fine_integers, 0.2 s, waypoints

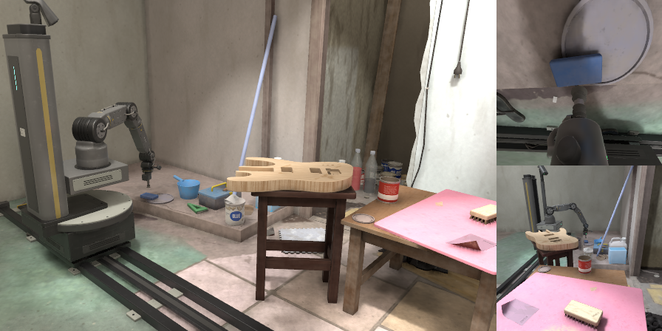R 525 240 152, 0 0 -100, 34 -94 0, 40. Base. Camera -834 -1737 962, 73 63 -27, 66 -75 2
52481,23953,15150,30911,5466,-63,4000,0,0,0

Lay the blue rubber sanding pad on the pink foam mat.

52787,24143,12250,30919,5468,-24,4000,0,-12,0
